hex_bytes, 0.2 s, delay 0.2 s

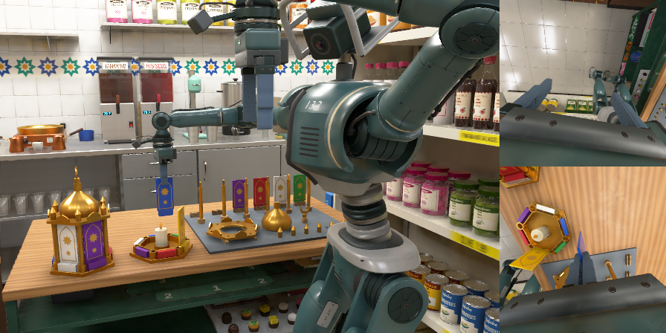R -297 338 1504, 1 100 -1, -36 1 93, 3. L 10 54 669, 0 100 0, -17 0 99, 110. Base. Camera 538, 0 19 98, 100 1 0

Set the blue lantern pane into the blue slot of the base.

8AD6FE898800800800FFF800800800800800800000800800800
